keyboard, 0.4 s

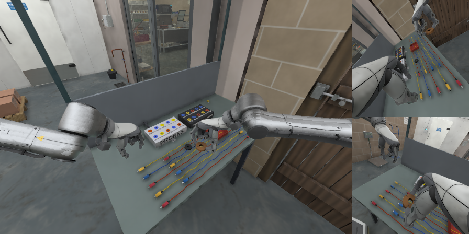R 96 432 381, -22 95 -24, -75 0 66, 24, tips 15 22 122, 17 74 124, 7 48 68, -11 46 60. L -161 432 363, 0 100 0, -66 0 -75, 27, tips 14 -21 134, 16 -81 135, 7 -47 80, -11 -44 71. Base. Head -4 37. Camera 674, 0 60 80, 100 0 0

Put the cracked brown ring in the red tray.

R> x15 thumb 0 -1 1 L> x1 B 10 -30 1.9
